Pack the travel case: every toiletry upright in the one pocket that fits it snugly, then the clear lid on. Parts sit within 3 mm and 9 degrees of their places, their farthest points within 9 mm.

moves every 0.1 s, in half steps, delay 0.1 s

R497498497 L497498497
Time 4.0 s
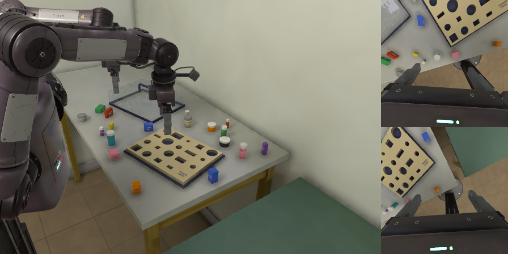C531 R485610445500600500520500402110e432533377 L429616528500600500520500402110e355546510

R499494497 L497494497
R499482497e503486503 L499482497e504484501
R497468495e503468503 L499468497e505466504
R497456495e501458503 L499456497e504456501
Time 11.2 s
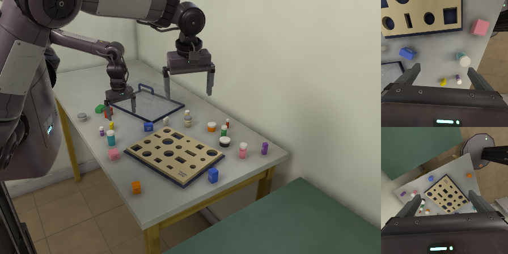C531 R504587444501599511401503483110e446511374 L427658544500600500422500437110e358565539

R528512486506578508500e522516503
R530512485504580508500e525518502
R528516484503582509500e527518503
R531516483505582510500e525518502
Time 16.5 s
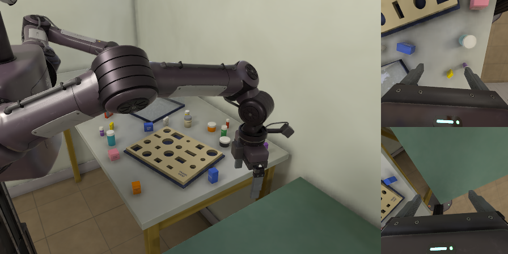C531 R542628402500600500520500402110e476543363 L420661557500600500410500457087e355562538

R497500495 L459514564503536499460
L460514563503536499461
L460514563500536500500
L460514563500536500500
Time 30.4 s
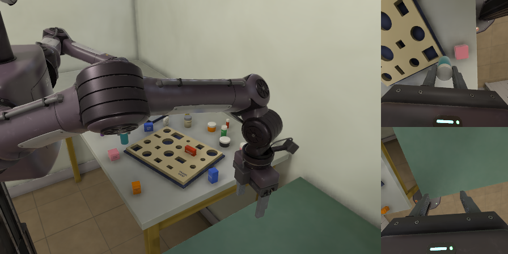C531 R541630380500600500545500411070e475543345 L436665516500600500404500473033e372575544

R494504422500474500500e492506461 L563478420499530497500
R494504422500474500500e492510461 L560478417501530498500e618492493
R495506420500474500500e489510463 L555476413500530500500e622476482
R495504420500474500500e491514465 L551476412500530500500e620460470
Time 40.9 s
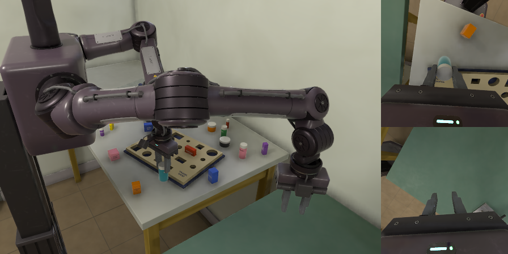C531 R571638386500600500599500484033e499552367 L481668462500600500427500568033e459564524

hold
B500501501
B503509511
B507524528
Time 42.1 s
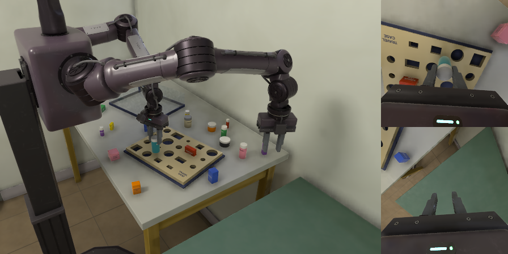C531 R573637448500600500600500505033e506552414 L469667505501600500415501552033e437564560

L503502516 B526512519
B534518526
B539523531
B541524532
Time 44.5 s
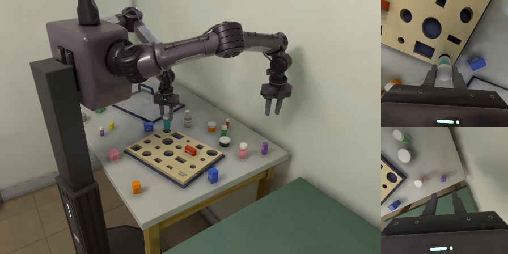C531 R590641521500600500597500524033e531553476 L477669556500600500406500535033e434564606

R493572496e513554506 L495512496
R494582494e511556510 L496506499
R494582494e508552513
R494572498e506550513
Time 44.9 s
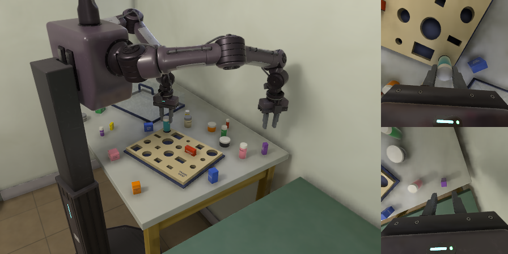C531 R589658520500600500597500524033e533563475 L477671556500600500406500535033e434566605

R492560497
R494546498
R494530498
R494516498
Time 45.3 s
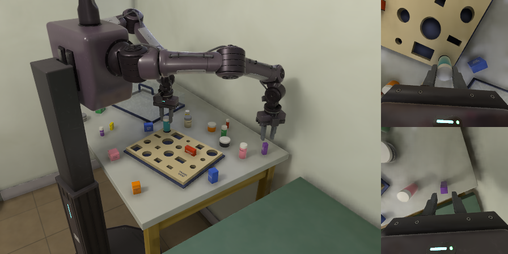C531 R589671520500600500597500524033e534571477 L477671556500600500406500535033e434566606

R496506499
hold
hold
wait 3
R496496501
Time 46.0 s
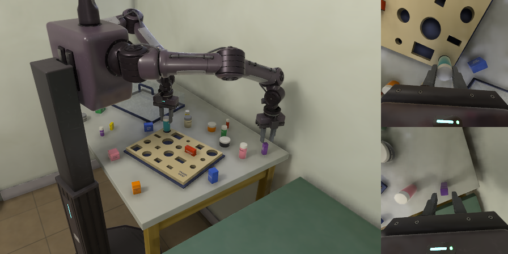C531 R589673520500600500597500524033e534572477 L477671556500600500406500535033e434566605

L496500501
R496496501
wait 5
R494508500 L498502499
R494520500 L500506500
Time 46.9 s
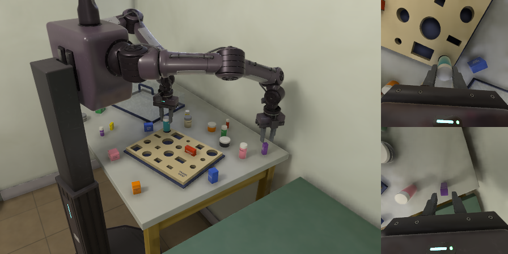C531 R589673520500600500597500524033e534572477 L477671556500600500406500535033e434566606

R494530500 L499508502
R496536499500500500481 L497512501
R496528499 L496516499
R496514501 L496518499
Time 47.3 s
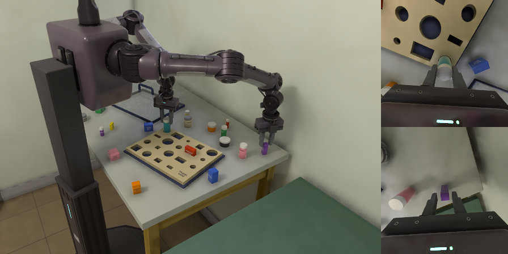C531 R589680520500600500597500524033e534576479 L477674556500600500406500535033e435568605

L496518499
L496516499
L496510499
hold
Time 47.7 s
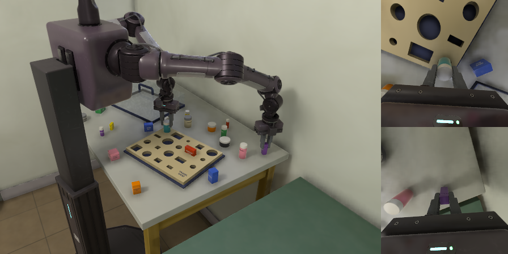C531 R588682520500600500597500524019e534577480 L477677556500600500406500535033e435569605

R498500499
hold
R496498499
hold
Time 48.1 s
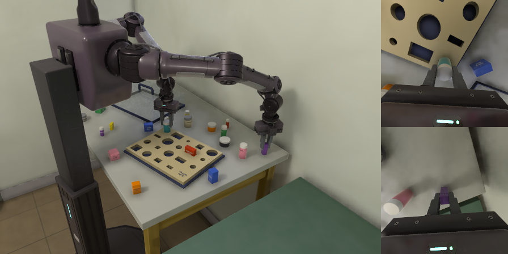C531 R589682520500600500597500524019e534577480 L477677556500600500406500535033e435570605

hold
hold
hold
R491486501 L496508499500500500512
R480476504500496500500 L496506499
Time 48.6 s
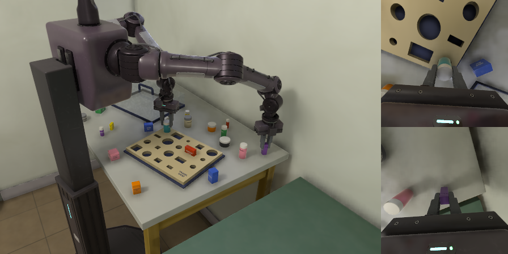C531 R588682520500600500597500524019e534577480 L477677556500600500406500535033e435570605

R456470511500492500500 L496504499
R433468518500488500500 L496502499
R413470521500484500500
R401472524500480500500 L496496501
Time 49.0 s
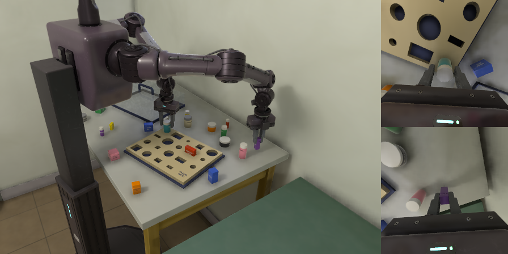C531 R578676523500600500595499531019e534573473 L477677556500600500406500535045e436570605

R398474527499480502500 L496494501
R397476529499480502500 L497494501
R398478527500480500500 L497488501
R399478525500480500500e499488502 L497478501
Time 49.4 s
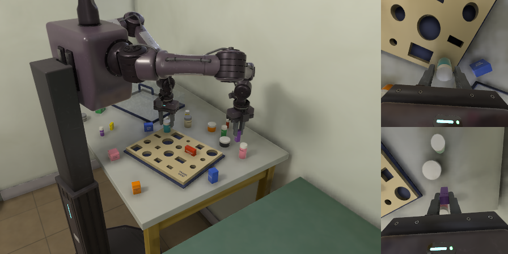C531 R556670529500600500589499545019e533570466 L477676556500600500406500535045e435569605

R398478527499480502500e501486515 L496460505
R398478527499480502500 L491448514500500500482
R396478526500480500500 L485448537
R398478527500480500500 L479454563500498500500
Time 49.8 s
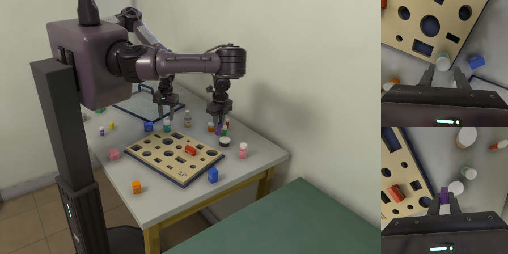C531 R534666535500600500581500559019e533568467 L476667559500600500406500535045e433565607

R397478529499480502500 L474468578e446470541
R397480529499480502500 L472482583500498500500e442476542
R398480527500480500500 L471490585500496500500e444484536
R399480525500480500500 L471490585
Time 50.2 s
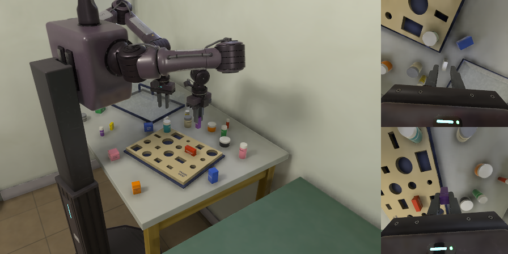C531 R511661542500600500571500571019e533566475 L471661576500600500406500533027e421558616

R399478525500480500500e491474577 L473490586500498500500
R400480528500480500500e484462585 L474492584500498500500
R403482526500482500500e477472587 L473494580500496500500
R405486525499482502500e472474583 L476496570
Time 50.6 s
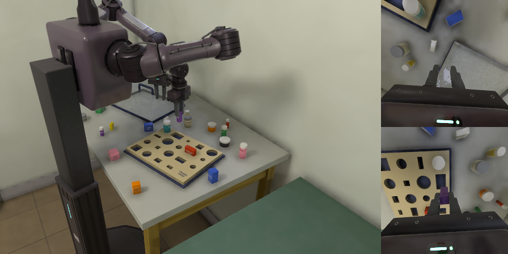C531 R490657548501600500559499581019e531561492 L466659595500600499405500531027e408555623

R420492519499484502500e469474574 L481502557502498501500
R438498515500488500500e471484562 L486508542
R460504508502492501500e480500540 L493512521
R478508503 L496512505
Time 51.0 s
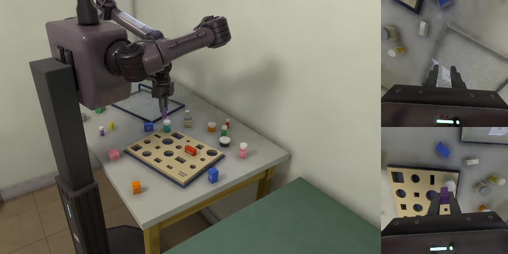C531 R473656553501600500550500587019e525555509 L462660608500600500405500530027e400555626

R492506499 L501508498
R497502497500498500500
hold
R499498497500500500500
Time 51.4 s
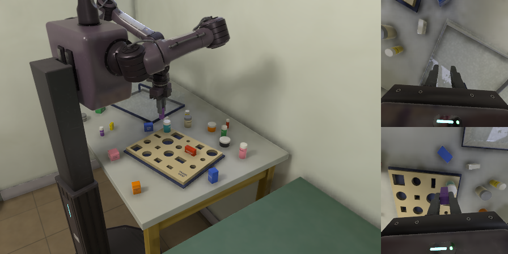C531 R471657553500600500549500587019e524556512 L462662608500600500405500530027e400556626

hold
hold
R501500498 L499498496
R503502497
L501498496
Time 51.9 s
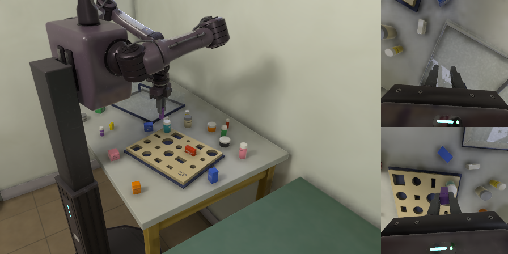C531 R472657553500600500549500587019e524556512 L462662608500600500405500530027e400556626

hold
hold
R499498497
B497499496
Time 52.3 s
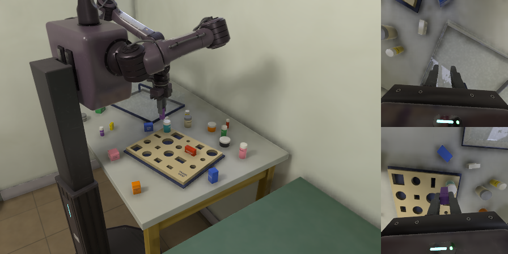C531 R472657553500600500549500587019e524557512 L463662607500600500405500530027e400556626

B488496483
B475493465
B465490452
B462489447
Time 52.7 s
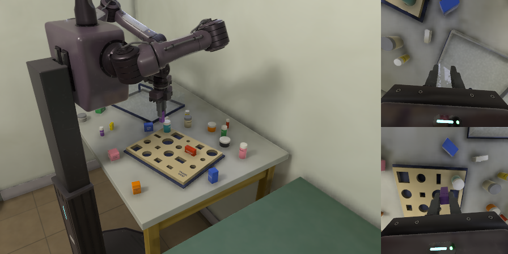C531 R472658543500600499555501583019e521556500 L467663598500600499407500537027e404556621

B466490452
B476493466
B490497485
hold
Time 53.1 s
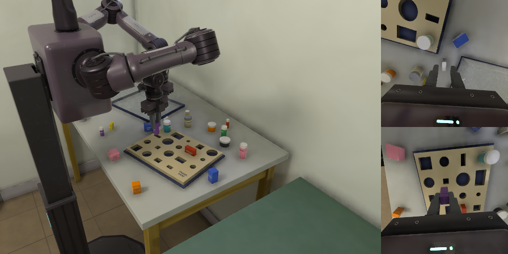C531 R468657517500600501565499576019e512556470 L470661573500600501413499549027e413556607

hold
hold
hold
hold
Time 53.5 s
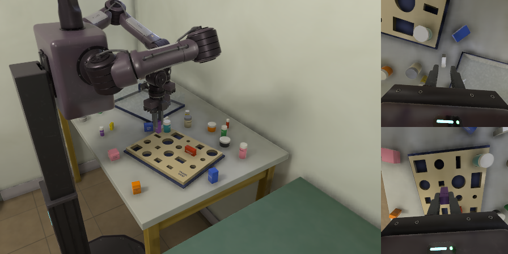C531 R470658523500600499565501576019e512557471 L472663579499600499412500548027e414556607

hold
hold
hold
hold
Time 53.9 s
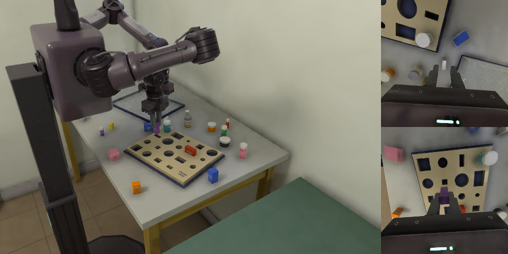C531 R469657520500600500565499576019e512556470 L471661575500600500413500549027e414556607

R499510502 L501508504
R497522497 L501518504
R496538494 L504534512
R497554495 L509546518
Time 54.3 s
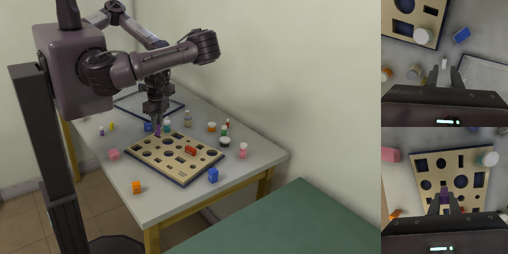C531 R469661521500600500565500576019e512558471 L472665578500600500413500549027e414557607

R500556500 L510550520
R500550500500500500500 L509546518
R498536499 L505532510
R499520497 L499518502
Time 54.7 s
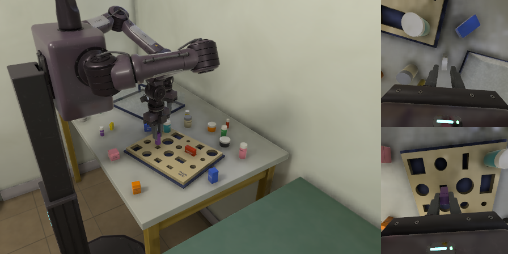C531 R469673521500600500565500576019e512566474 L474676582500600500413500549027e417564607

R497508495 L498506499
L497500497
hold
hold
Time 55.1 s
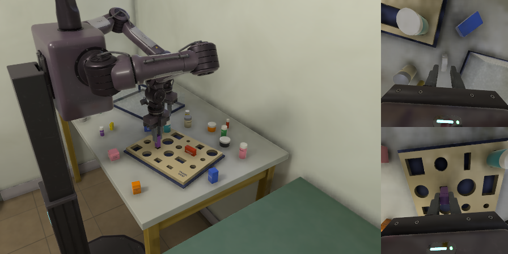C531 R469675521500600500565500576019e513568475 L474677582500600500413500549027e418565606

hold
hold
hold
hold
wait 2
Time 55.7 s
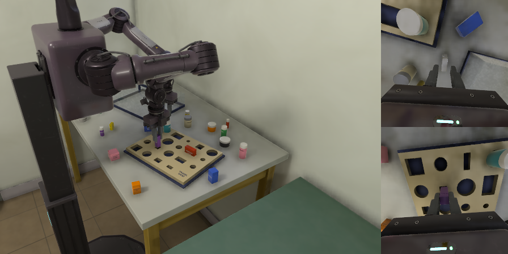C531 R469675521500600500565500576019e513568474 L474677582500600500413500548027e418565606

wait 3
R497498495500498500500 L499508497500498500500
R496500494 L497520497
R497502495500498500500 L497532497
R497506497 L499536497500500500482
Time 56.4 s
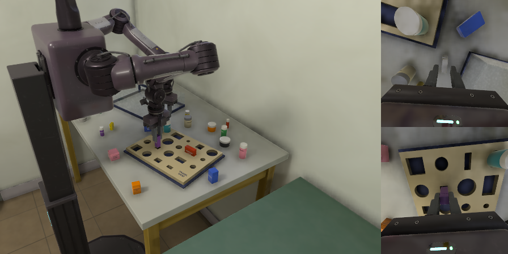C531 R469675521500600500565500576019e513568474 L474680582500600500412500548027e418567606

R499510497e498498506 L499526497
R498512499e497502508 L501514498
R498514499
R499518497
